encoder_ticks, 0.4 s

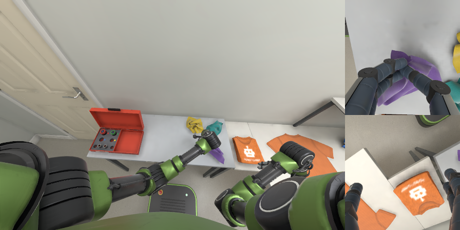R joints 50 -1 126 -37 -103 -131, 266 -540 194, 0 0 -100, 42 91 0, 126, tips 0 -75 146, 12 74 147, -12 74 147. L joints -54 18 83 -32 -75 -127, 446 -184 86, 0 0 -100, 100 -4 0, 0, tips 0 5 145, 12 -2 146, -12 -5 147. Torso joints 685. Base. Camera 106 4 881, 59 5 -81, 8 -100 0
2616,2036,3487,1633,878,563,126,0,-75,146,12,74,147,-12,74,147,1435,2255,2989,1689,1190,602,0,0,5,145,12,-2,146,-12,-5,147,685,0,0,2048

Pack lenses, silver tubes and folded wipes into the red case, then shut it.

2616,2036,3487,1633,878,563,126,0,-75,146,12,74,147,-12,74,147,1437,2255,3007,1692,1176,590,0,0,-21,129,12,16,136,-12,17,135,685,0,0,2048
